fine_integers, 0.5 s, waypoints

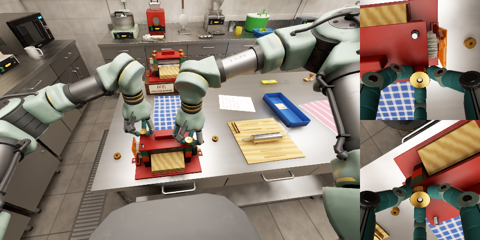R 420 -80 156, 0 0 -100, 85 53 0, 24, tips 0 -21 146, 17 10 146, -17 10 146. L 480 86 156, 0 0 -100, -41 91 0, 24, tips 0 20 146, 17 -10 146, -18 -10 146. Base. Head -7 45. Camera 109 -10 572, 70 -9 -71, -12 -99 0
41963,-8033,15585,-15246,-27447,25,2426,0,-2068,14581,1740,966,14605,-1716,990,14573,47961,8646,15585,6663,-30666,-27,2351,0,1956,14550,1693,-951,14603,-1785,-965,14572,0,0,0,-1211,7785

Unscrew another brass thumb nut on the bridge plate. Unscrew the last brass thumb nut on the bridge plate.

41992,-8080,15981,-22129,-22338,22,2982,0,-2271,14607,1938,1101,14621,-1892,1106,14590,47935,8653,15971,-2083,-31302,-42,3034,0,2241,14569,2017,-1104,14644,-2097,-1173,14627,-1,1,2,-1203,7785
